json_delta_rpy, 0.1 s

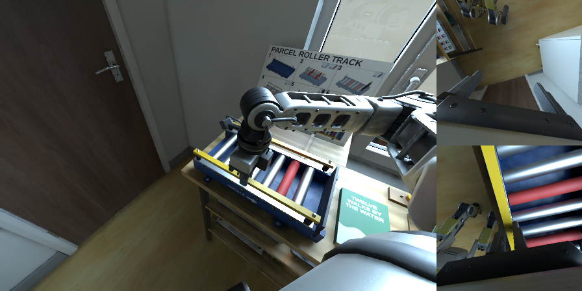R 320 -199 86, 0 0 -100, 51 -86 0, 15. L 360 329 340, 0 0 -100, 0 100 0, 110. Base. Head -23 44. Camera 116 -32 447, 67 -28 -69, -39 -92 0

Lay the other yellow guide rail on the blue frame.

{"right": {"position": {"x": 0.1, "y": 0.0, "z": -0.6}, "grip": 0.26}}
